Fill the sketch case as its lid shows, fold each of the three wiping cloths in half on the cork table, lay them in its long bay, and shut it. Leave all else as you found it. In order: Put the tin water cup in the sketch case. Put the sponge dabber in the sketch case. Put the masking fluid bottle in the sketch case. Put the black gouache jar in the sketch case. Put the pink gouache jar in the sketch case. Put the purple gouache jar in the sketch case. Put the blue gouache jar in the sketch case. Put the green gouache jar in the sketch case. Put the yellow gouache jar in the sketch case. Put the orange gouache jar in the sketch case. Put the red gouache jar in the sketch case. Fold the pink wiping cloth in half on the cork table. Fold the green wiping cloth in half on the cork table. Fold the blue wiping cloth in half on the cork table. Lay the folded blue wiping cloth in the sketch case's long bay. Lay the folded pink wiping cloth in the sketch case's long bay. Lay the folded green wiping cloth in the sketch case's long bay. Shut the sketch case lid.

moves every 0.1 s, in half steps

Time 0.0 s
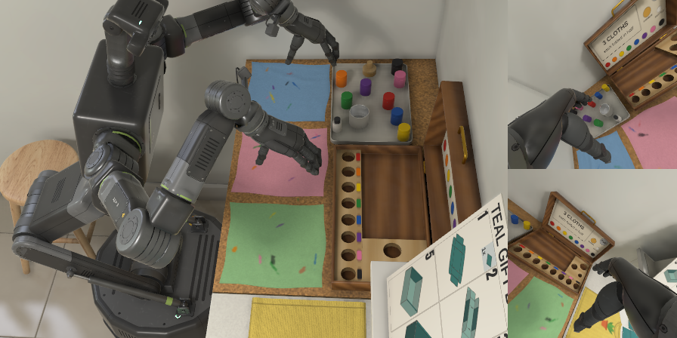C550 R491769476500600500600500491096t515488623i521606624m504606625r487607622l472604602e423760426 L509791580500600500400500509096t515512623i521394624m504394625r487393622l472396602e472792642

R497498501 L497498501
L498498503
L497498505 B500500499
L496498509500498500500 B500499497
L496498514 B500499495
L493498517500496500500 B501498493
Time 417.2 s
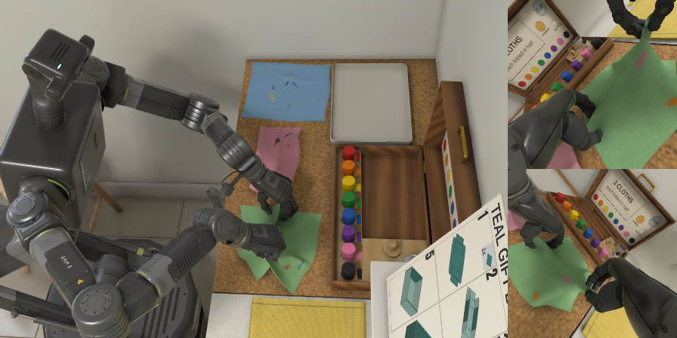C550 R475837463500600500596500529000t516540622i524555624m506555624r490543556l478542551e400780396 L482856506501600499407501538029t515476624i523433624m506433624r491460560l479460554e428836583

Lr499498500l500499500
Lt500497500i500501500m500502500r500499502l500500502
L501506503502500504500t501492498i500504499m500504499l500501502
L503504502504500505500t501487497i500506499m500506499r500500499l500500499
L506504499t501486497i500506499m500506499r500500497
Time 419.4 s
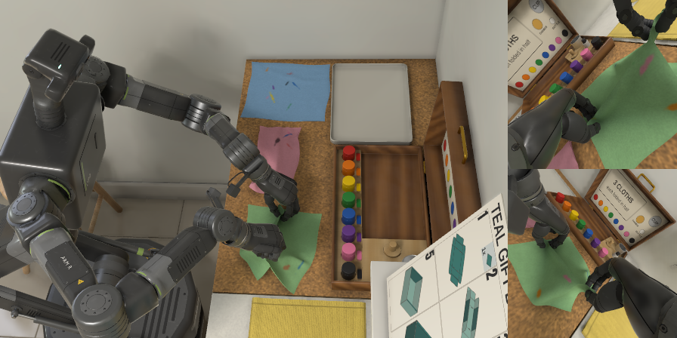C550 R475837463500600500596500529000t516540622i524555624m506555624r490543556l478542551e400780396 L484856504498600500407498538002t515462624i523445625m506444624r490459562l478460556e430835580

Lt501491497r500499497l501499498
Li499504499
L496506502i499504499r500499497l500499498
Lt500492498l500499498
Lm499504498
Lt500492497r500499498l500499498
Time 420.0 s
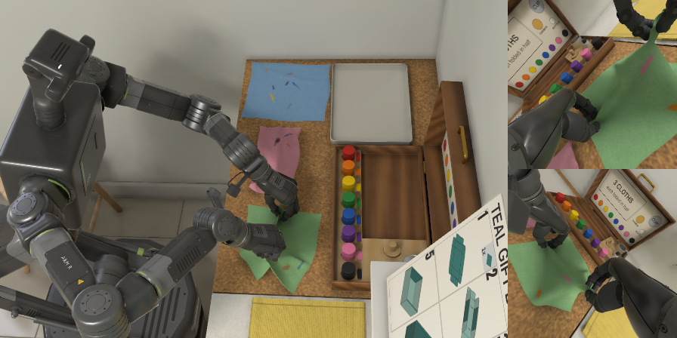C550 R475837463500600500596500529000t516540622i524555624m506555624r490543556l478542551e400780396 L484856504498600500407498538000t516461624i523446625m506446624r490457557l478458552e430835580

Lt500491497i499505498
Lm500505498
hold
R499496502 L496504502
R499492502 L496500502501500498500
R499488502499500497500 L495492504
R500484500499500494500 L495482504501500496500
R500480500500498493500 L497470505500500493500
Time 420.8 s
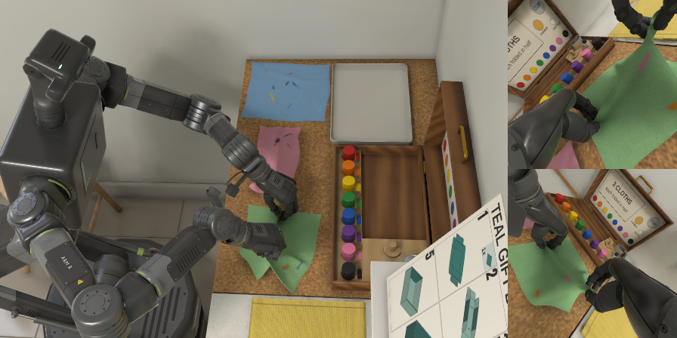C550 R475835463502600500596498529000t516540622i524555624m506555624r490543556l478542551e400779396 L484855505499600500407499538000t516461623i523446625m506447624r490457556l478458551e430834581

R502474501500498493500 L497462505499500490500
R502470501499498490500 L496456507499500490500
R503468502499498487500 L494450506499500490500
R504466501499498487500e492486497 L496444507500500488500
R504466501499498487500 L497444505499502487500
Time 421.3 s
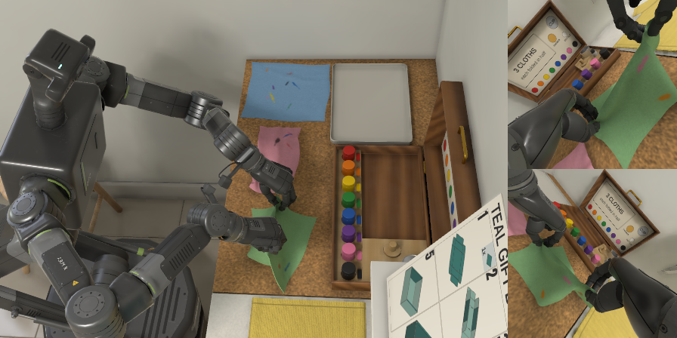C550 R477829462510599499595490530000t516540622i524555624m506555624r490543556l478542551e398778394 L483844505507600500408507538000t516461623i523446625m506447624r490457556l478458551e431832582

R504464501499498487500 L497444505499500487500
R506468502499500487500 L497446505499500487500
R509466501499500487500 L499444504499500487500
R509468501499498487500 L501444506499500487500
R512470500499498487500 L503444507498500489500
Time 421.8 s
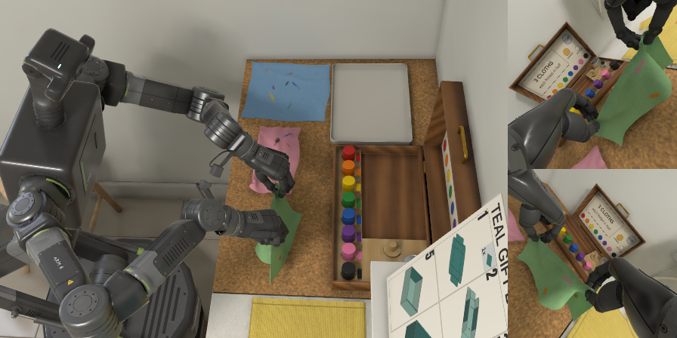C550 R479821462520598499593481531000t516540622i524555624m506555624r490543556l478542551e396776394 L484832506518598499409517538000t516461623i523446625m506447624r490457556l478458551e434827582

R514470500499498487500 L502444504498500489500
R519472500499500487500 L505446503499500487500
R522476500498500489500 L509448504499500487500
R523482501498500489500 L517454504500500488500e513474502
R526486500498500492500 L524462504500500488500
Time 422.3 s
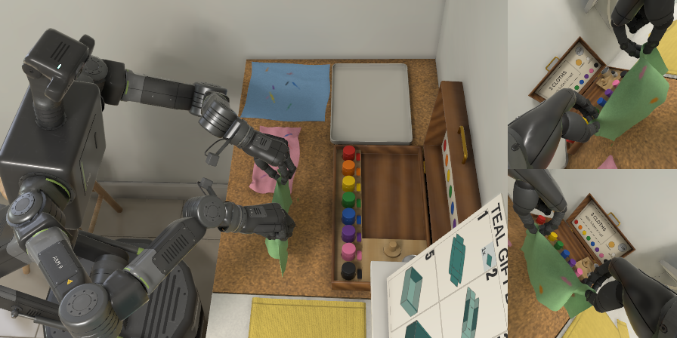C550 R484816461530595497591473532000t516540622i524555624m506555624r490543556l478542551e397775394 L487819507527596498411526537000t516461623i523446625m506447624r490457556l478458551e436822582

R523490501500500493500 L528472501499500490500
R520492499499500494500 L529482500498500492500
R514494500 L524488499
R512494500499500497500 L517492499501500496500
L511494502
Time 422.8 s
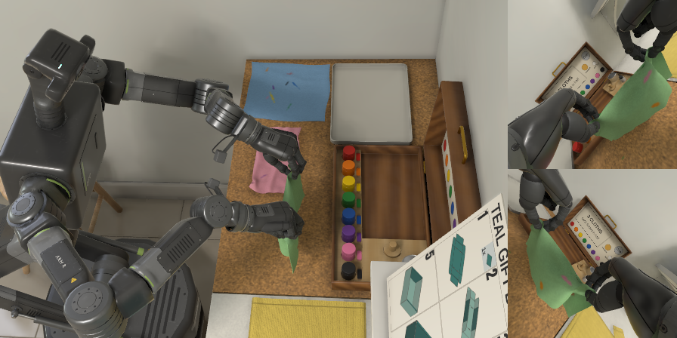C550 R489814461533594497590469532000t516540622i524555624m506555624r490543556l478542551e399775395 L493815506533594498413531537000t516461623i523446625m506447624r490457556l478458551e438819581

R503496502 L503496502499500497500
hold
hold
hold
hold
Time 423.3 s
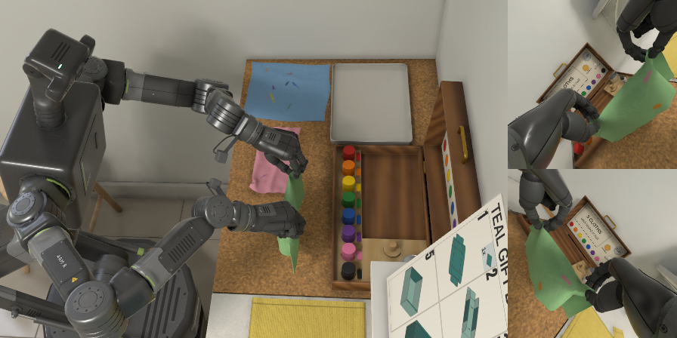C550 R490814461534594497589469532000t516540622i524555624m506555624r490543556l478542551e399775396 L494815506534594498413532537000t516461623i523446625m506447624r490457556l478458551e438819581

hold
hold
hold
L499498502
hold
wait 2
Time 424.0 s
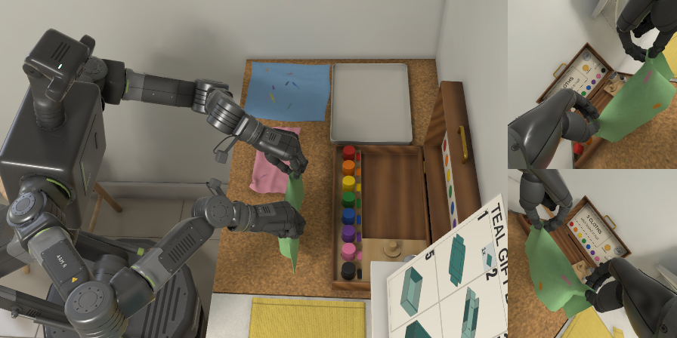C550 R490814461534594497589469532000t516540622i524555624m506555624r490543556l478542551e399775395 L494815506534594498413532537000t516461623i523446625m506447624r490457556l478458551e438819581

R514498500 L515498503
R523498501 L525498502
R493498503 L494498506
R456498505 L457498508
R479496503e490494493 L478496505
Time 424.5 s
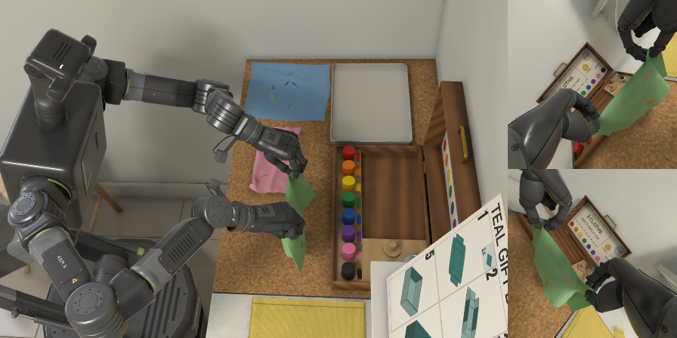C550 R488814461534594497589469532000t516540622i524555624m506555624r490543556l478542551e398776395 L492815507534594498413532537000t516461623i523446625m506447624r490457556l478458551e438820582

R524494499 L523494501
R516498501 L516498501
R471502505 L472502506
R463498505 L465498506
R496492502 L496494502
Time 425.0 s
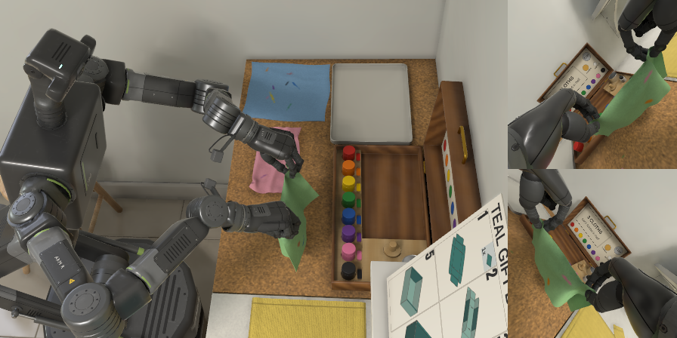C550 R487814461534594497589469532000t516540622i524555624m506555624r490543556l478542551e397775394 L491815507534594498413532537000t516461623i523446625m506447624r490457556l478458551e437820582

R519496500 L519498500
hold
R503500502
hold
hold
